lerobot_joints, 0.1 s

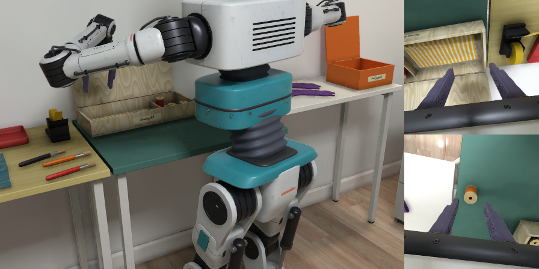R joints 87 81 -101 126 -108 73 -121, 383 -353 85, 18 -3 -98, 17 98 0, 56. L joints 70 43 -65 104 57 -83 45, 583 185 180, 49 -9 -87, 17 98 0, 78. Torso joints 384. Base. Camera -813 889 580, 71 -60 -36, -65 -76 -2
{"right_j1.pos": 86.6, "right_j2.pos": 80.7, "right_j3.pos": -100.9, "right_j4.pos": 126.1, "right_j5.pos": -108.2, "right_j6.pos": 73.1, "right_j7.pos": -121.4, "right_grip.pos": 44, "left_j1.pos": 70.1, "left_j2.pos": 43.0, "left_j3.pos": -64.8, "left_j4.pos": 103.8, "left_j5.pos": 57.0, "left_j6.pos": -82.9, "left_j7.pos": 44.8, "left_grip.pos": 61, "t1.pos": 383.8, "forward.pos": 0.0, "left.pos": 0.0, "turn_left.pos": 0.0}

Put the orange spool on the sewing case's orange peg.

{"right_j1.pos": 86.1, "right_j2.pos": 81.3, "right_j3.pos": -101.2, "right_j4.pos": 125.8, "right_j5.pos": -108.2, "right_j6.pos": 72.5, "right_j7.pos": -122.1, "right_grip.pos": 44, "left_j1.pos": 70.2, "left_j2.pos": 42.9, "left_j3.pos": -64.9, "left_j4.pos": 103.8, "left_j5.pos": 56.9, "left_j6.pos": -83.0, "left_j7.pos": 44.8, "left_grip.pos": 61, "t1.pos": 383.8, "forward.pos": 0.0, "left.pos": 0.0, "turn_left.pos": 0.0}
